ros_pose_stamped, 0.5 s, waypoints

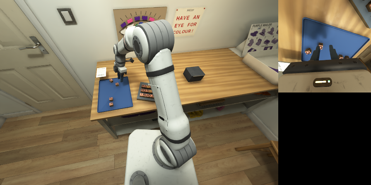R 521 317 80, -15 13 -98, -81 -58 5, 32. Camera -3 153 620, 59 2 -80, 3 -100 0
pose: {position: {x: 0.5206, y: 0.3166, z: 0.0799}, orientation: {x: -0.883, y: 0.458, z: 0.096, w: 0.023}}
gripper: {position: 0.0319}

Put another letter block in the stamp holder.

pose: {position: {x: 0.5599, y: 0.4077, z: 0.0620}, orientation: {x: -0.928, y: 0.348, z: 0.125, w: 0.047}}
